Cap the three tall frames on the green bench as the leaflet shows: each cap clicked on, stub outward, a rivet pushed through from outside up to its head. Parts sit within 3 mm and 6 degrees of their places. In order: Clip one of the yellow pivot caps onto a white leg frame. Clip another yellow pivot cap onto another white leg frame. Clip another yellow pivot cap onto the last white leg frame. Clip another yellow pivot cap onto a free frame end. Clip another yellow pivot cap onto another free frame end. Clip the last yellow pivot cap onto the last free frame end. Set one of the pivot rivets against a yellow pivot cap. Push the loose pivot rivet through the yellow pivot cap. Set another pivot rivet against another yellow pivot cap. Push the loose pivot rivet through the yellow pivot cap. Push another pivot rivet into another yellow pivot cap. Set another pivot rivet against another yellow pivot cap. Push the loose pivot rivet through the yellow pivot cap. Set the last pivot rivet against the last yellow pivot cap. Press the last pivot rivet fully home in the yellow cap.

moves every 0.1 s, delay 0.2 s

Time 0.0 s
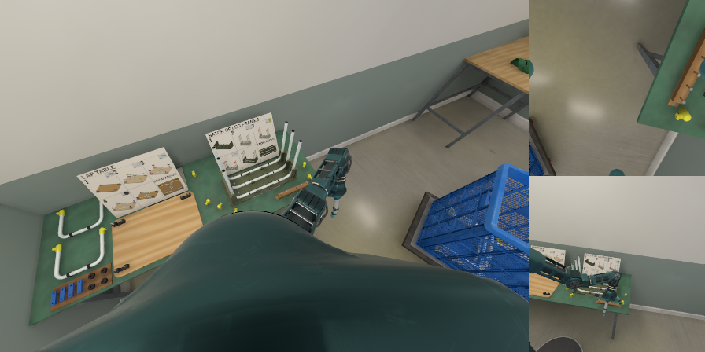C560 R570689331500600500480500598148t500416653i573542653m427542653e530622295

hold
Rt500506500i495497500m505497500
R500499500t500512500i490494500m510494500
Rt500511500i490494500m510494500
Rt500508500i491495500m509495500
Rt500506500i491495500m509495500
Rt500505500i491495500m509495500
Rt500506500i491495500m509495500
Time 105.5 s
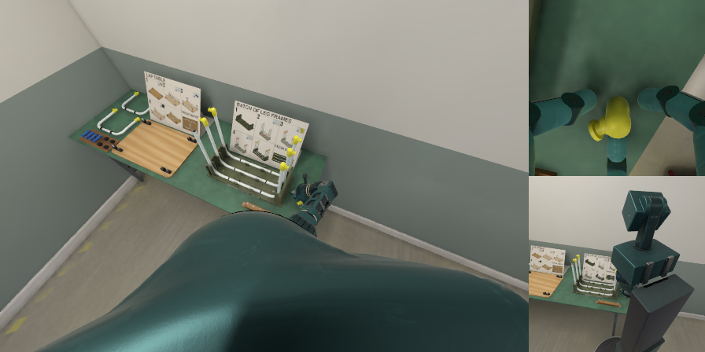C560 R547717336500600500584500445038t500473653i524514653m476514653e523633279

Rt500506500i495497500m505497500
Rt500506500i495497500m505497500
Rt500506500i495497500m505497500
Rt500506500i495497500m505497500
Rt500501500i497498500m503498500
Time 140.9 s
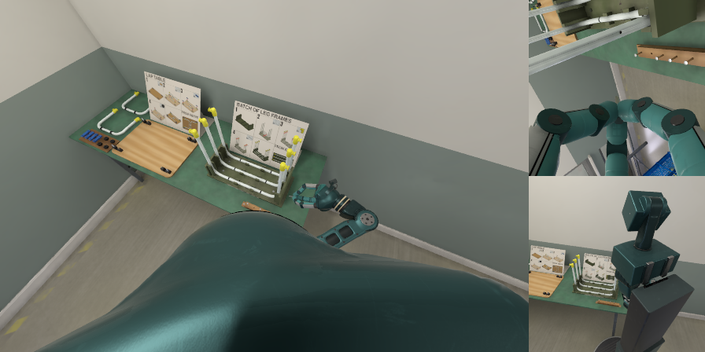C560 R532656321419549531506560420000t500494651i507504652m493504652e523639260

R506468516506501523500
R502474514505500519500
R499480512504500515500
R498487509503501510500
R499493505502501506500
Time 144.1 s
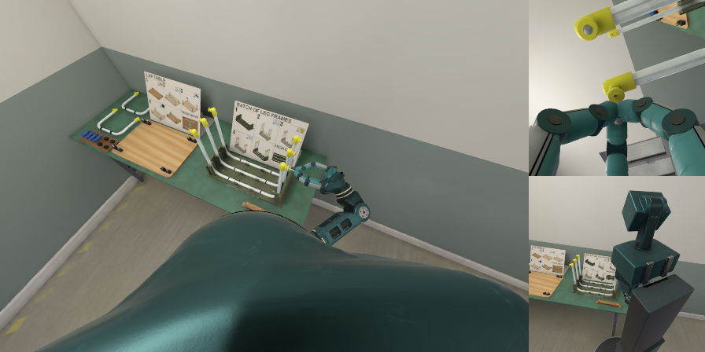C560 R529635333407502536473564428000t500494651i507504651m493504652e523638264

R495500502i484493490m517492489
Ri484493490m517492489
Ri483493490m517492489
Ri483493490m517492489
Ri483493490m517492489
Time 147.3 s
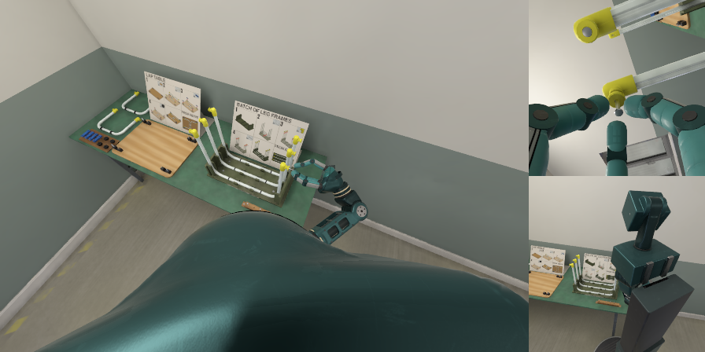C560 R528635334407501536473564428016t500483652i514508652m486508652e523638264

R495509491
R493505496
R493501501
R491501504
R490501505
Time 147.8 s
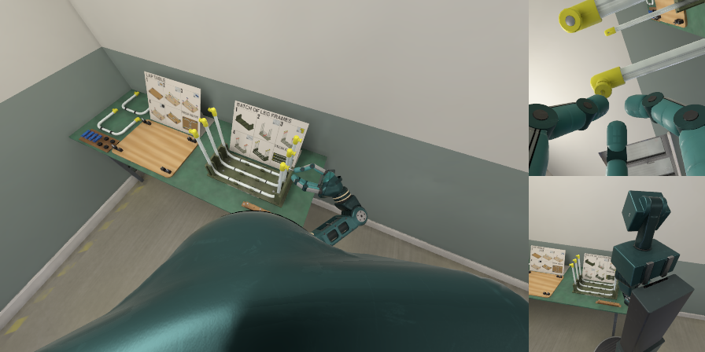C560 R527638331407501536473564428017t500483653i515508652m486508652e521639263

R491500504
R493500503
R495500501
hold
R498500500
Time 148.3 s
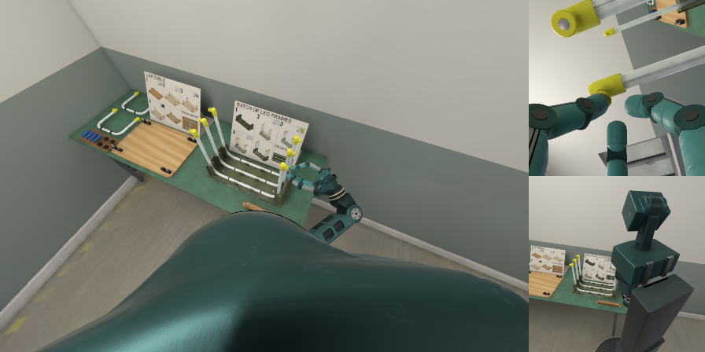C560 R523638333407501536473564428017t500482653i515509652m486508652e518640262

R501500499
R507500496t500502499
R515497497
R523491502
R521490504t500499500
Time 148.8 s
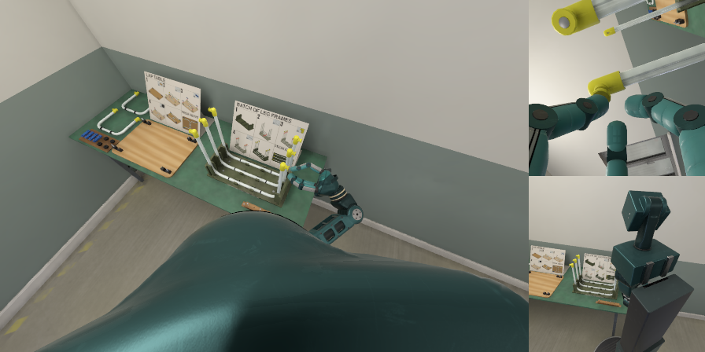C560 R525638332407502536473564428017t500483652i515509652m486508652e519640262

R511495503
R502499501
hold
hold
hold
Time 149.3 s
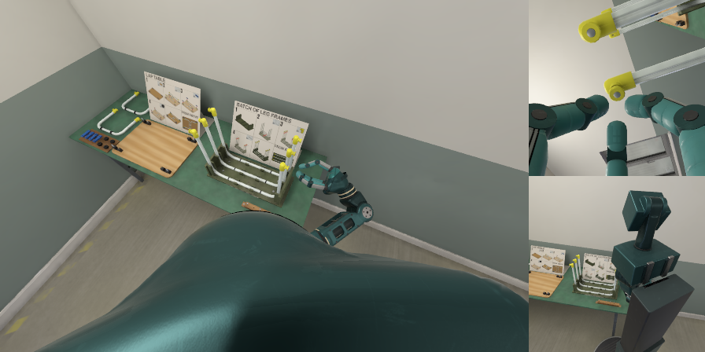C560 R532635333407502536473564428017t500483652i515509652m486508652e525637265

R506500498
R510502494500500499500
R510510485499502495500
R503520477498505489500
R488530474496508483500
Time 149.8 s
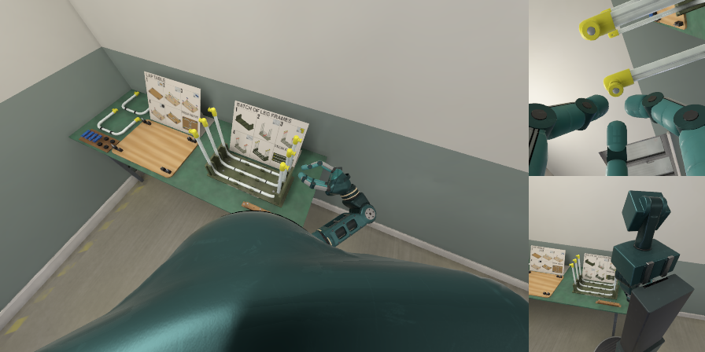C560 R534636331407503536474565428017t500483652i515509652m486508652e526637265

R472536475494508480500
R460539479493507479500
R455539484492505479500
R453539488491503479500
R453538491491501479500
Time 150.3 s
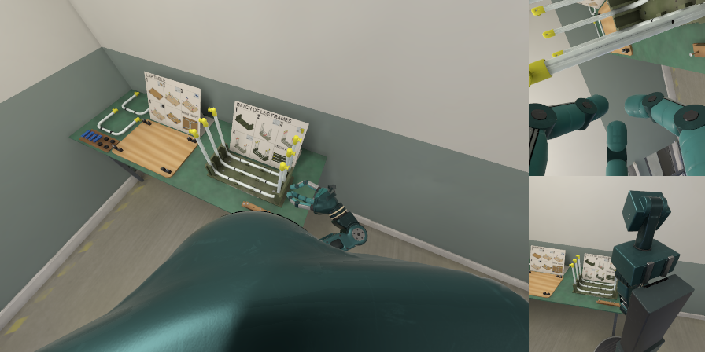C560 R523654320419535546485565425017t500483652i515509652m486508652e511643254

R453537493491498478500
R455535493491496477500
R459534493492493476500
R463532494493490475500
R469530496494487475500
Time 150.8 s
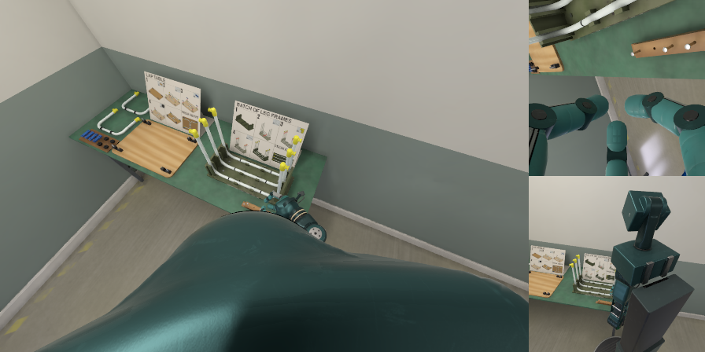C560 R499675315440572536512552416017t500483652i515509652m486508652e486643239

R475529499494485475500
R484529506494485475500
R492529512494486475500
R501527518493490477500
R509524522493495480500
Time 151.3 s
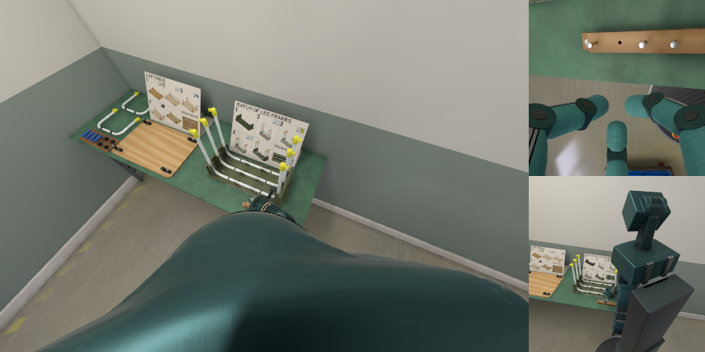C560 R487691314473595515552528419017t500483652i515509652m486508652e489642228

R513518521493500486500
R513514517493503492500
R509508511495503497500
R504504505497502499500
R501501501
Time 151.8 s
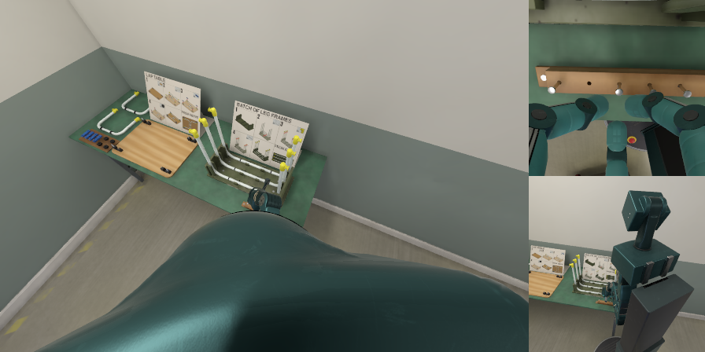C560 R493702323499600502560502420017t500483652i515509652m486508652e496644241

hold
hold
R500507500
R500514501500500499500
R500517501
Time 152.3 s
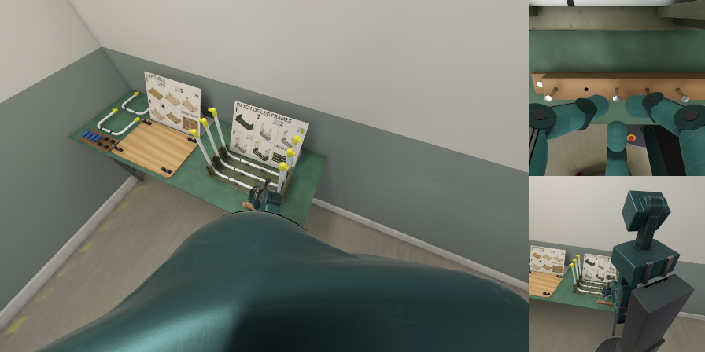C560 R493704324500600500559500419017t500483652i515509652m486508652e496644244

R500516500
R500513499
R500509500
hold
hold
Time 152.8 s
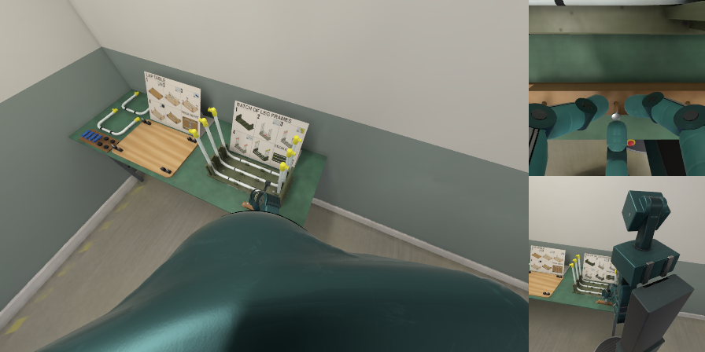C560 R493711324501600500559500419017t500483652i515509652m486508652e496644245

hold
Rt500504500i496498500m504498500
R499500499
Rt500504500i496498500m505497500
Rt500504500i496498500m505497500
Rt500504500i496498500m505497500
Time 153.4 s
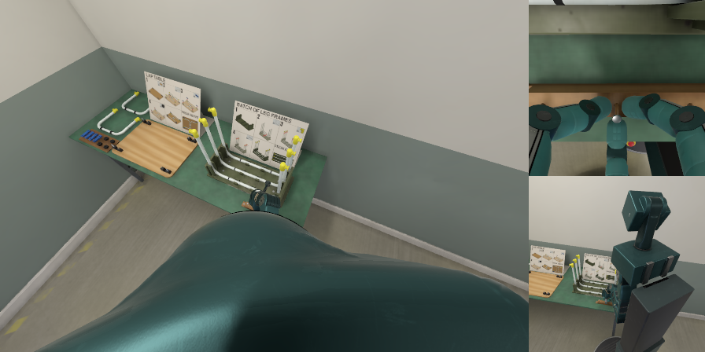C560 R493711324501600500559500419009t500487652i511507652m489506653e496644245

Rt500504500i496498500m505497500
Rt500504500i496498500
Rt500502499i497498498m504498498
Rt500506496i491495494m510494493
Rt500511494i485491490m516491489
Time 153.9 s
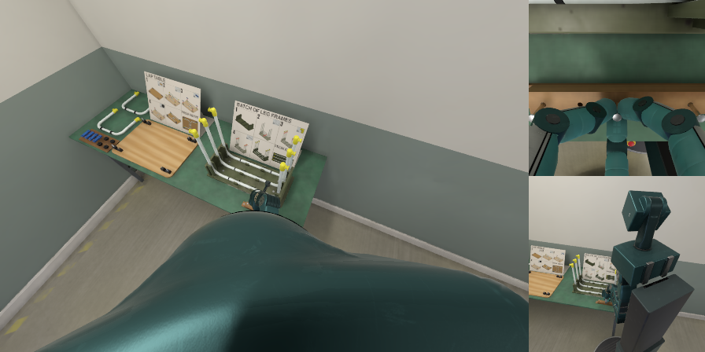C560 R493711324500600500559500419001t500490653i508505653m493504654e496644245

Rt500512493i484491489m516491488
Rm515491490
R500498501
R500496501
R500492501i485491490
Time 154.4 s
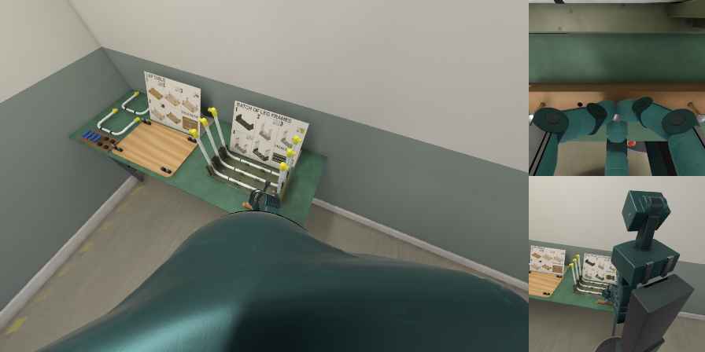C560 R493711324500600500559500419000t500492651i507504652m495503652e496644245

R500490500
R500488500
R500487500
R500484500
R500481500t500507497i490494494m510494494
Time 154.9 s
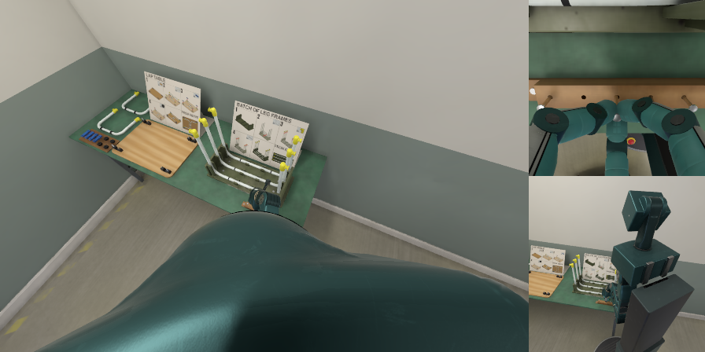C560 R493706324500600500559500419000t500492651i507504652m495503652e496644244

R496479495500498502500
R488478486499496507500t500507496
R482482475498495513500
R481489465497497519500t500509495i488493492m511493492
R489494465496503523500t500510494i487492491m513492491
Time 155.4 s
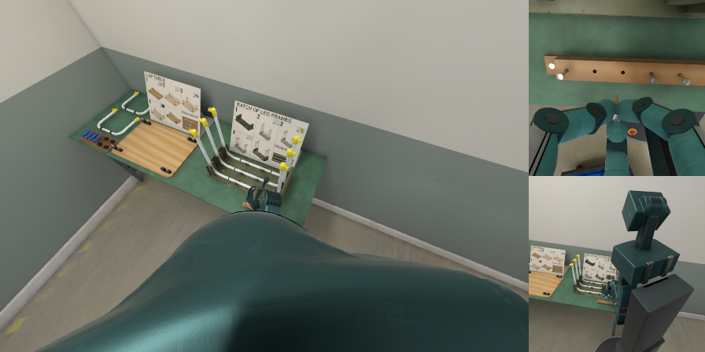C560 R490696321494600500561503421000t500491652i507504652m495503652e496644242

R501497472495510523500t500511494i485491490m514491490
R512498482494516522500i486491490
R520498489494519521500i486491490
R526495496495521520500i486491490
R531492500497522518500
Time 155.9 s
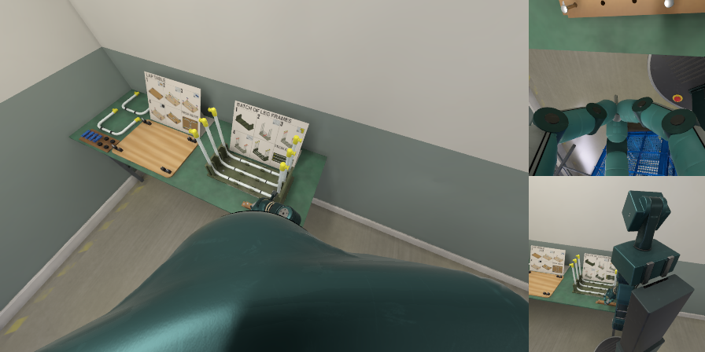C560 R489693306452588498540520411000t500492651i507504652m495503652e489643235

R537487505498520516500
R543481511500518515500
R547475518502515512500
R548470523504511510500i486490490
R545465526505507508500t500509495i488492492m512493492
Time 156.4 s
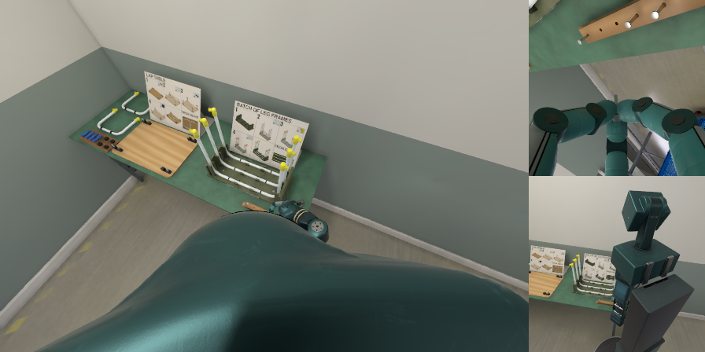C560 R509684311431570518500525403000t500492651i507504652m495503652e495644246

R542461528507504506500t500507496i491493494m509494494
R536459530509503505500i491493494
R533457531511502506500i491493494
R530455530512502507500t500508496i490492493m510494493
R527453530512501508500i491493494m509494494
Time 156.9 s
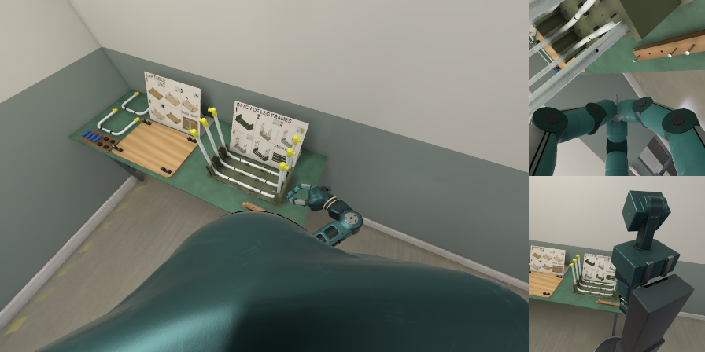C560 R528665324425559531489536407000t500491651i507504652m495503652e510643255

R525452531513500508500i491493494
R523452530513499508500i491492494
R523451530513498508500i491492494m509494494
R521450531512497508500i491492494m509494494
R520450531512497507500i491492493m509494494
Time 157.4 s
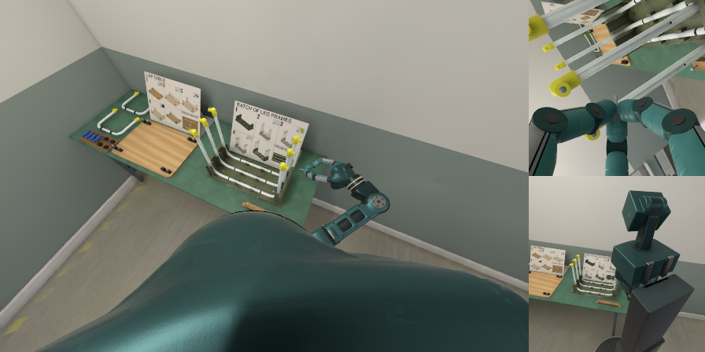C560 R543637342417537542483555418000t500491651i507504652m495503652e532634269

R519449531511497507500i491492493m509494494
R517452529510497507500i491492493m509494494
R514456527509498506500i491492494m509494494
R511464522508500505500i491492494m509494494
R509472516507500503500i491492494m509494494
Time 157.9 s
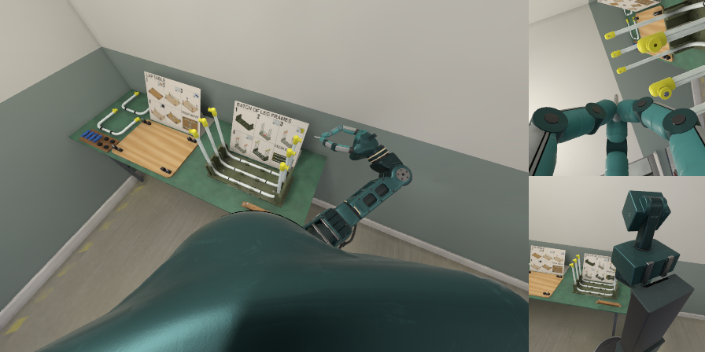C560 R552611358411518542479567429000t500491651i507504651m495503652e546619283

R506482510504500502500i491492494m509494494
R502491505502501501500i491492494m509494494
Ri491492494m509494494
Ri491492494m509494494
Ri491492494m509494494
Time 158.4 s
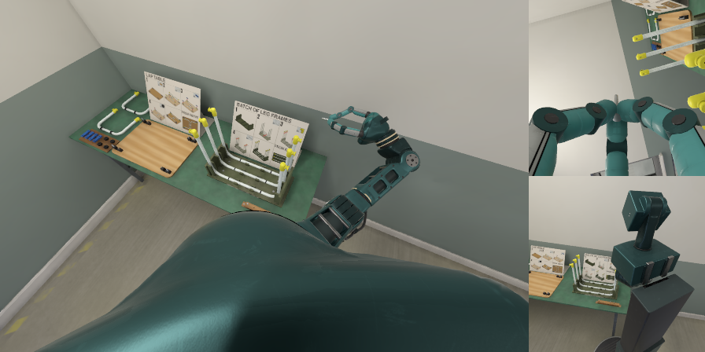C560 R554602363411511544477571434000t500491651i507504651m495503652e549613287

R500502500i491492494m509494494
R501507500i491492494m509494494e501506500
R500514500i491491494m509494494e501514501
R500521500i491491494m509494494e501520500
R500526500i491491494e500521500
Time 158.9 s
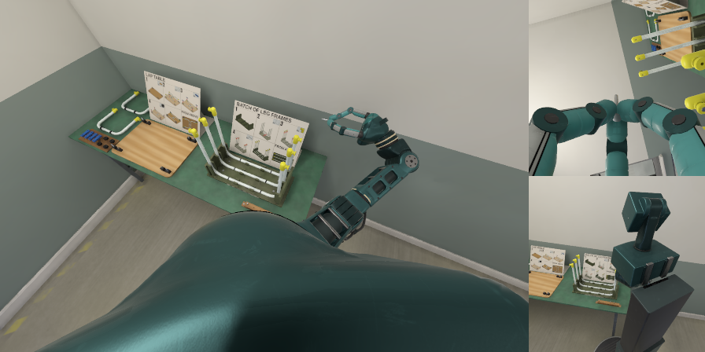C560 R554603363411511544477571434000t500491651i507504652m495503652e549614286

R500525500i491491493m509494494e500521500
R500522500i491491493m509494494e500520500
R500520500i491491494m509494495e500520500
R500520500i491491494m508494495e500520500
R500519500i491491494m509494495e500520500
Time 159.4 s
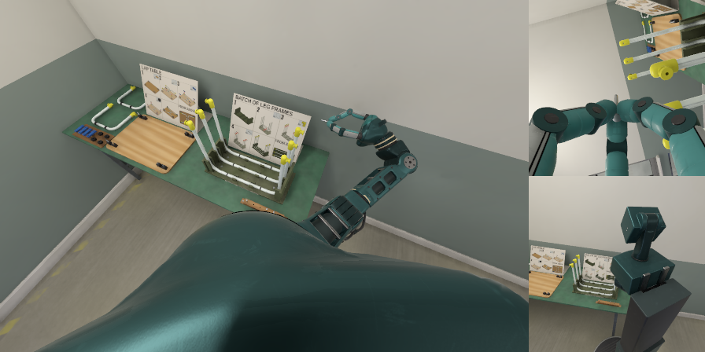C560 R554605363411511544476571434000t500491651i507504651m495503652e549613286

R500518500i491491493m509494494e500520500
R499520500i491491493m509494494e500520500
R499520500i491491493m509494494e500520500
R500519500i491491494m509494494e500519500
R500515500i491491494m509494494e501519501
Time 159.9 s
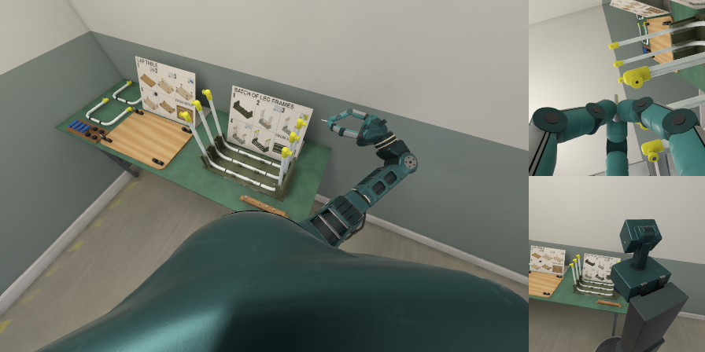C560 R554605363411511544477571434000t500491651i507504652m495503652e549614286

R500508499i491491494e501515501
Ri491491493m508494494
R500500500i491491493m508494494
Rt501508496i491491494m508494495
Ri491491494m508494495
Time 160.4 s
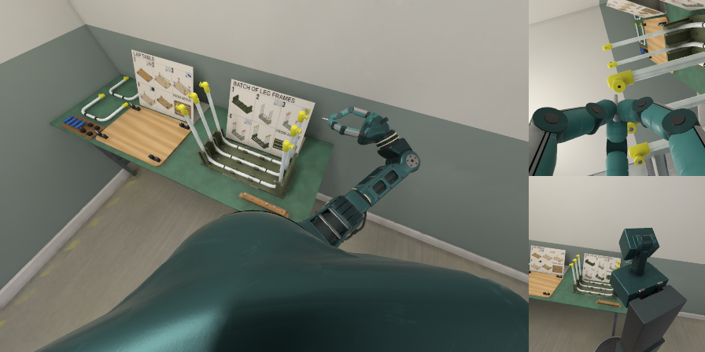C560 R555602363411512544477571434000t500491651i507504652m495503652e549614286

Ri491491494m508494495
R497502500499498502500i491491494m509494495
R493504501498496505500t501508496i491491494m509494495
R491506502497495508500t501508496i491491493m509494494
R491506502497495508500t501508496i491491493m508494494
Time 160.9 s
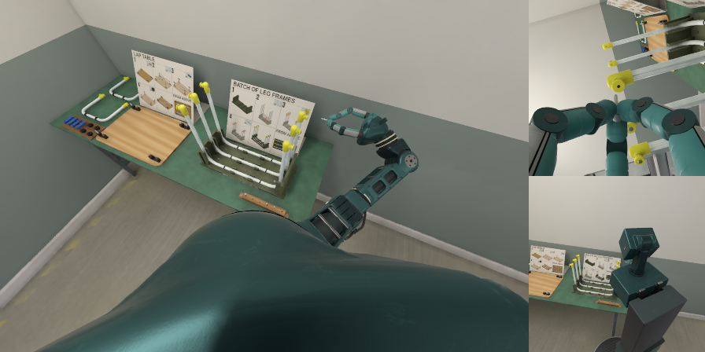C560 R553603363409509541476569432000t500491651i507504652m495503652e549613287

R493505502497496506500t501508496i491491493m508494494
R495503501498497504500t501508496i491491494m508494495
Rt501508496i491491494m508494495
Rt501508496i491491494m508494495
Rt501508496i491491493m508494495
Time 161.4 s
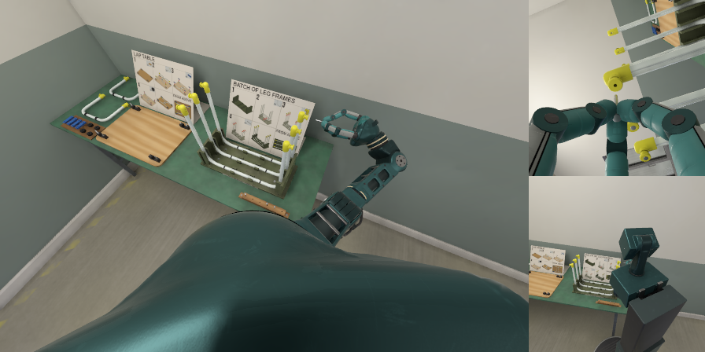C560 R550605364406502535474564428000t500491651i507504652m495503652e548613289

Rt501508496i491491493m508494495
Rt501508496i491491493m508494495
R496500503500498500500t501508496i491491494m508494495
R489500507500494499500t501508496i491491494m508494495
R487499508500494499500t501508496i491491494m508494495
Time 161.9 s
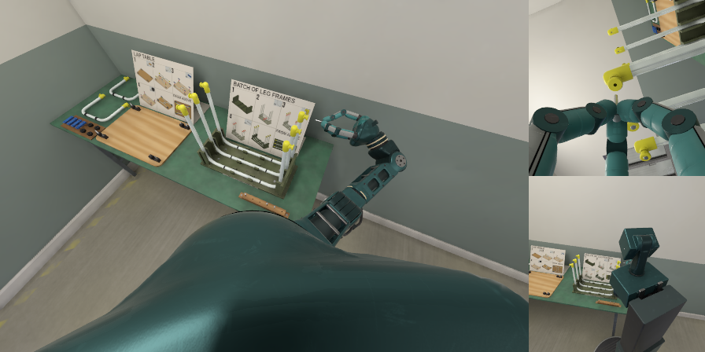C560 R549605364406502534475564428000t500491651i507504652m495503652e548612289

R490499506t501508496i491491493m508494495
R494500502t501508496i491491493m508494495
R497500500t501508496i491491493m508494495
R499500500t501508496i491491494m508494495
Ri491491494m508494495
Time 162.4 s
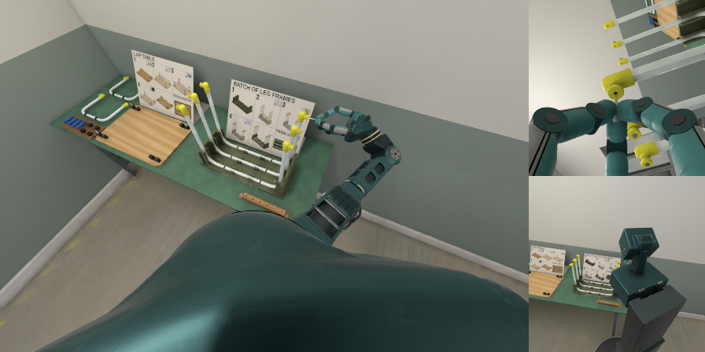C560 R545605366404503529479564426000t500491651i507504652m495503652e547611292

Ri491491494m508494495
Rt501508496i491490493m508494495
Rt501508496i491490493m508494495
R499500500t501508496i491490493m508494495
R499500501i491490493m508494495
R498500501i491490493m508494495
R498500501i491490493m508494495
